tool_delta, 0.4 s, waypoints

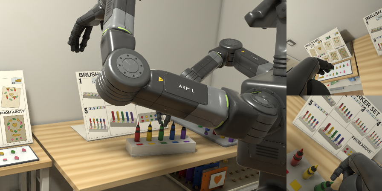R 112 425 1255, -1 100 2, -55 -2 83, 8, tips 16 30 124, 16 62 125, 7 45 63, -10 43 56, -22 42 50. L -134 126 976, 0 100 0, 81 0 -58, 96, tips 15 12 123, 21 -106 124, 4 -106 125, -13 -107 122, -28 -104 102. Base. Camera 543, 2 25 97, 100 -8 0

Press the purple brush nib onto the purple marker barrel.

R435506475501497500505t500496500i499505500m500498507r500498507l500498505 L500500500 B500500500
